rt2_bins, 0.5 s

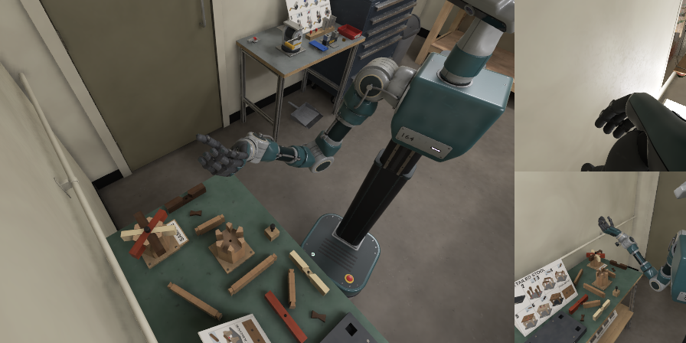R 542 -375 520, 51 -44 74, 63 78 4, 49, tips 15 15 124, 21 79 125, 4 79 125, -12 79 122, -28 81 109. Camera 814 -43 978, -51 -35 -79, -59 80 3

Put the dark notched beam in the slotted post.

0 126 92 105 202 126 136 125 128 128 128 128 128 128 128 128 128 128 128 128 128 128 128
